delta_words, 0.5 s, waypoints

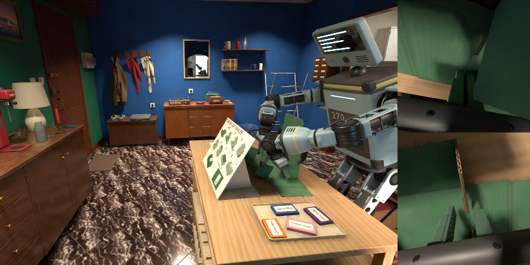R 368 484 1221, -11 99 -2, -10 1 99, 28. L 438 513 992, 49 87 4, -9 0 100, 4. Base. Camera 1351, 0 28 96, 100 1 0

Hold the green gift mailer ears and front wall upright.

R right 7 up 62 away 63 tipaway 1 tipright 4 close 13 L left 1 down 14 near 2 ccw 1 close 1 B500500500
